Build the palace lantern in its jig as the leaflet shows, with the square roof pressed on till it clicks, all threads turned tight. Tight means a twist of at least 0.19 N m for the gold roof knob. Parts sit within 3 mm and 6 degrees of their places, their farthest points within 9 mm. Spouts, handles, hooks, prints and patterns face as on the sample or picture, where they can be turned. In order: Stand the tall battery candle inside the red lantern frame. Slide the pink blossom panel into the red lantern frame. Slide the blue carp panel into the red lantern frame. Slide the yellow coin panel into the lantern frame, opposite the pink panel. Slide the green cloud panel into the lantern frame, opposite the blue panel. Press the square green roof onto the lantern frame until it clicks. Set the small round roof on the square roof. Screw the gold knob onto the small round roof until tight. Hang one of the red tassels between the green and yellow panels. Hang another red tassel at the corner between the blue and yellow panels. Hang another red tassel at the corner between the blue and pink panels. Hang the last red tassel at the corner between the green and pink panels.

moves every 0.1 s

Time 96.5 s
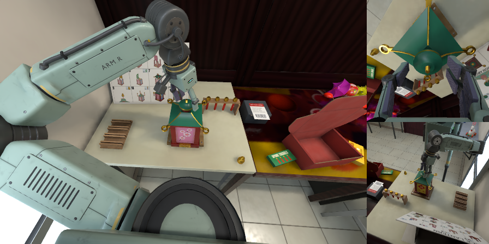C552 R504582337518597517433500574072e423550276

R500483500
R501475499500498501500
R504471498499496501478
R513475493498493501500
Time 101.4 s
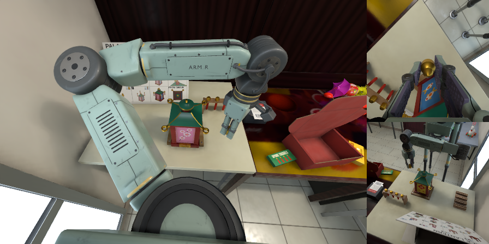C552 R540594317501600500436500423025e452543312

R471472516500480501500
R471472517500481501500
R471473517500481501500
R470473517500481501500
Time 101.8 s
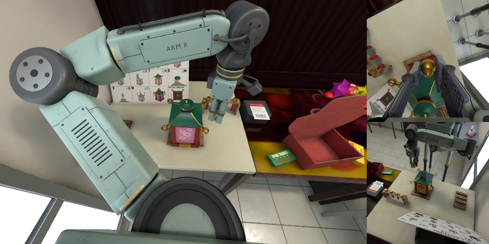C552 R527582324500600500461500408025e443539301

R469473517500480501500
R469475517501481500500e488489476
R467476519501481500500e489489476
R466479519500481500500
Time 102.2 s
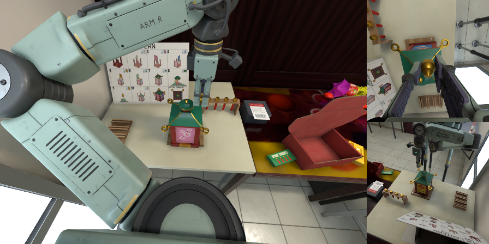C552 R514571332501600500489500401025e437535291

R469487517500483501500
R474496515500486501500
R483505510500490501500
R491511505500495500500
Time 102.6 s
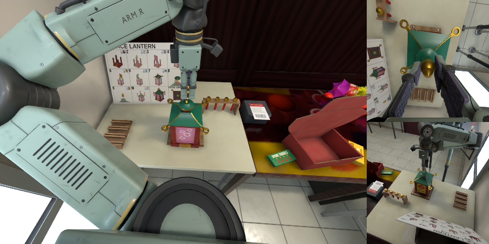C552 R504571337500600499508499400025e434535286

R497509502
hold
hold
hold
R501502499500492501500
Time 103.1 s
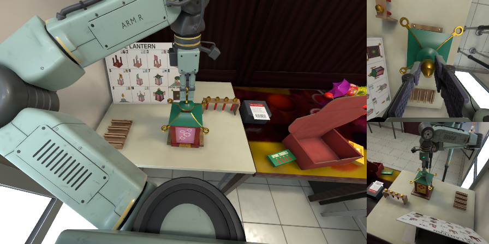C552 R503572337500600500508500400025e433536285

R501505499501484501500
R500506499501482500500
R499506500500484500500
R500507500500491500500
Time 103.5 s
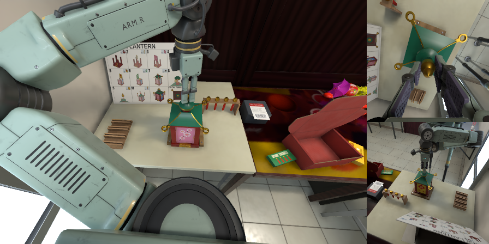C552 R504575337499600500531500405025e434533283

R501507500
R500507500
R499506500
hold
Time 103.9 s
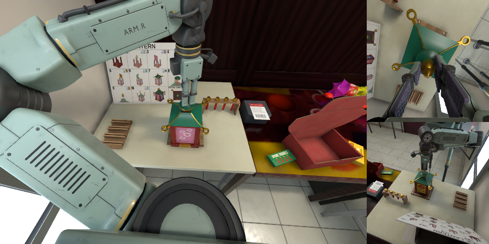C552 R504577337500600500534501406025e433534283

R500502500
hold
hold
R500502500500523500500e497511507
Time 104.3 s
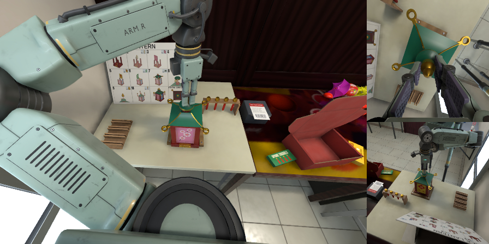C552 R504577337500600500530501405025e433534283

R500502500500546500500
R500502500500556500500
R500502500500557500500e497531520
R500502500500558500500e499516510
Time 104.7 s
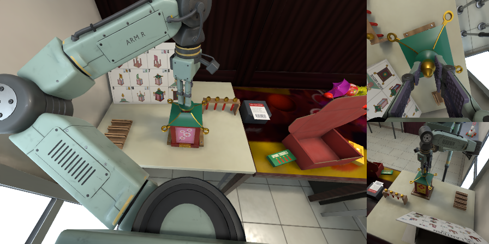C552 R504577337500600501453501412025e432545290

R500502500500558500500e500504502
R500502500500558500500e500501500
R500502500500557500500e500501500
R500502500500557500500e500498499
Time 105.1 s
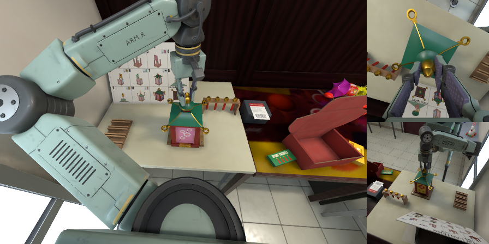C552 R504577337500600500403501476025e432546291

R500502500500558500500e500497498
R500502501500557500500e500503502
R500502501500557500500e500504502
R500502501500558500500e500501500
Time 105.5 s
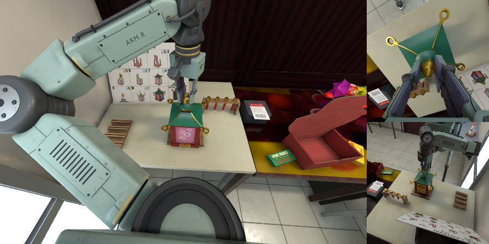C552 R504577337501600500417501556025e432546291

R500502500500558500500e500500500
R500502501500557500500e499501500
R500502501500558500500e500498499
R500502501500557500500e500502501
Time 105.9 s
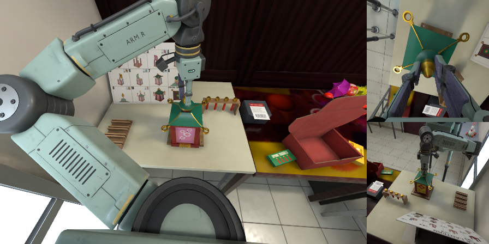C552 R504577337500600500485500599025e432545291

R500503501500558500500e500504503
R500503501500558500500e500501501
R500503500500558500500e500497498
R500503500500557500500e500499499
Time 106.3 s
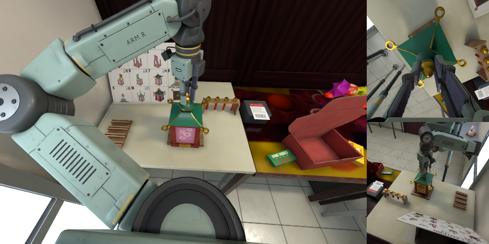C552 R504577337500600500564500577025e432545291

R500503501500557500500e500501500
R500503501500558500500e500503502
R500503500500557500500e500503502
R500503500500557500500e499502500
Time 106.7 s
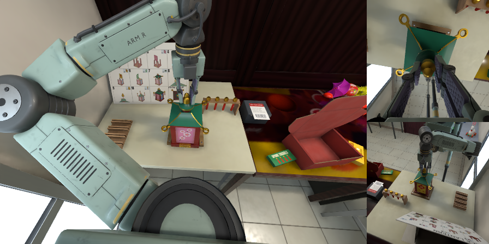C552 R504578337500600500600500504025e432546291

R500503500500557500500e500498498
R500503500500558500500e499508504
R500503500500554500513e500518512
R500503500500535500500
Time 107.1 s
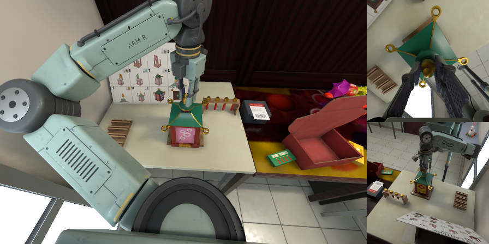C552 R504578337500600500574500433027e432549293

R500502500500513500500
hold
R500500500500496500500
R500500500500477500500e500488492
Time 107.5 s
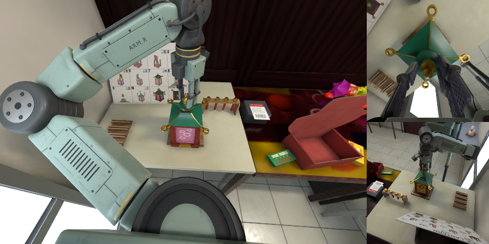C552 R504578337500600500575500433038e432551294

R500500500500456500500e500476484
R500499500500445500500e501470480
R500500500500443500500e503470480
R500500500500444500500e502481486
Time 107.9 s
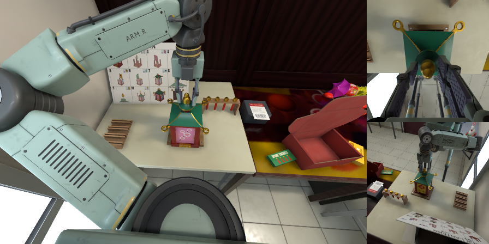C552 R504578337499600500600501507038e432539287

R500500500500443500500e501490492
R500500500501444500500e500497497
R500500500501443500500e499502500
R500500500500444499500e499504501
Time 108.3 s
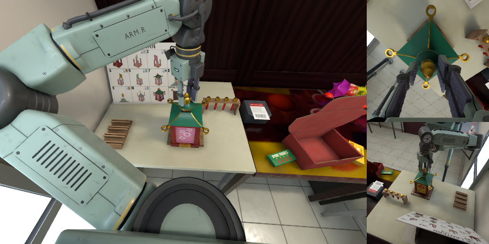C552 R504578337500600500562500578038e433537285

R500500500500443499500e500501500
R500500500500444500500e500499499
R500500500500443500500e500501501
R500500500500443500500e499503502
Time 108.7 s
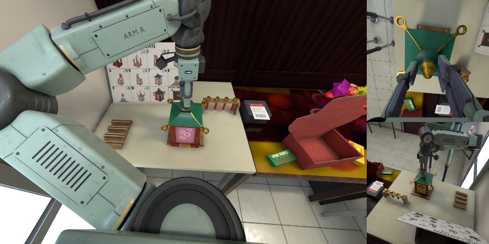C552 R504578337500600500483500599038e432537285

R500500500500444500500e500500500
R500500500500444500500e500498499
R500500500500443500500e500500500
R500501500500442500500e500501501
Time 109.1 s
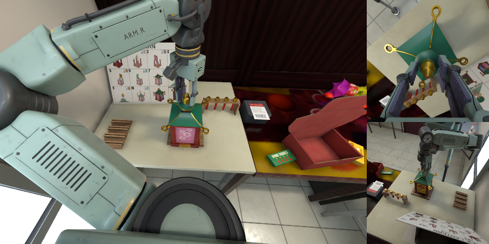C552 R504578337500600500416500554038e432537285

R500501500500444500500e500500500
R500500500500443500500e500499500
R500500500500443500500e500501501
R500500500500444500500e499503501
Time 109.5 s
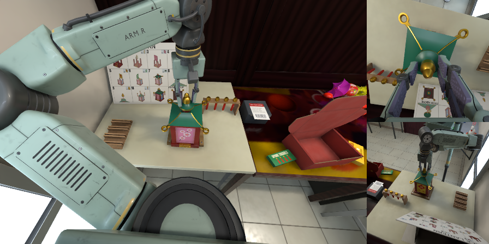C552 R504578337500600500403500474038e432537285

R500500500500444499500e500501500
R500500500500443500500e500499499
R500500500500444500500e500500501
R500500500500443500500e500502502
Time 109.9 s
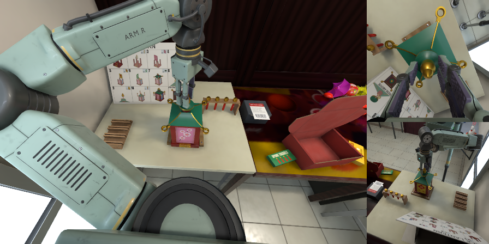C552 R504578337500600500454500411038e432538285

R500500500500444500500e501496497
R500500500500443500500
R500499500500447500472e503487492
R500499500500467500500e500498499
